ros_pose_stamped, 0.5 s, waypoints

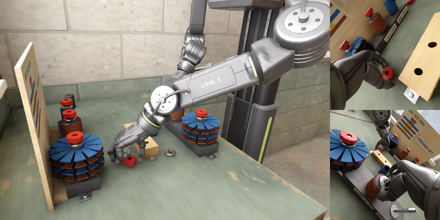R 293 11 94, 2 8 -100, 97 23 3, 16, tips 14 19 91, 14 58 92, 5 38 53, -9 36 47, -18 35 43. L 518 149 17, 0 0 -100, -91 41 0, 45, tips 13 -10 105, 20 -68 105, 6 -68 105, -8 -34 56, -18 -33 50. Base. Camera 658 595 358, -44 -81 -39, -88 46 4
right_pose: {position: {x: 0.2929, y: 0.0106, z: 0.0943}, orientation: {x: -0.618, y: -0.785, z: -0.035, w: 0.017}}
right_gripper: {position: 0.0158}
right_thumb: {thumb_x: 0.0140, thumb_y: 0.0192, thumb_z: 0.0906}
right_index: {index_x: 0.0141, index_y: 0.0577, index_z: 0.0916}
right_middle: {middle_x: 0.0053, middle_y: 0.0377, middle_z: 0.0529}
right_ring: {ring_x: -0.0088, ring_y: 0.0357, ring_z: 0.0469}
right_little: {little_x: -0.0184, little_y: 0.0350, little_z: 0.0427}
left_pose: {position: {x: 0.5180, y: 0.1489, z: 0.0172}, orientation: {x: 0.542, y: -0.840, z: 0.002, w: 0.002}}
left_gripper: {position: 0.0453}
left_thumb: {thumb_x: 0.0127, thumb_y: -0.0104, thumb_z: 0.1045}
left_index: {index_x: 0.0200, index_y: -0.0685, index_z: 0.1053}
left_middle: {middle_x: 0.0057, middle_y: -0.0681, middle_z: 0.1051}
left_ring: {ring_x: -0.0084, ring_y: -0.0341, ring_z: 0.0555}
left_little: {little_x: -0.0178, little_y: -0.0329, little_z: 0.0504}
base: {forward: 0.0000, left: 0.0000, turn_left: 0.000}

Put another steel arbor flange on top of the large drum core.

right_pose: {position: {x: 0.2926, y: 0.0116, z: 0.0940}, orientation: {x: -0.618, y: -0.785, z: -0.035, w: 0.017}}
right_gripper: {position: 0.0136}
right_thumb: {thumb_x: 0.0143, thumb_y: 0.0193, thumb_z: 0.0906}
right_index: {index_x: 0.0141, index_y: 0.0567, index_z: 0.0917}
right_middle: {middle_x: 0.0053, middle_y: 0.0377, middle_z: 0.0528}
right_ring: {ring_x: -0.0086, ring_y: 0.0355, ring_z: 0.0472}
right_little: {little_x: -0.0181, little_y: 0.0350, little_z: 0.0425}
left_pose: {position: {x: 0.5180, y: 0.1489, z: 0.0173}, orientation: {x: 0.542, y: -0.840, z: 0.002, w: 0.002}}
left_gripper: {position: 0.0355}
left_thumb: {thumb_x: 0.0127, thumb_y: -0.0154, thumb_z: 0.1045}
left_index: {index_x: 0.0200, index_y: -0.0635, index_z: 0.1053}
left_middle: {middle_x: 0.0057, middle_y: -0.0631, middle_z: 0.1051}
left_ring: {ring_x: -0.0085, ring_y: -0.0341, ring_z: 0.0555}
left_little: {little_x: -0.0175, little_y: -0.0329, little_z: 0.0505}
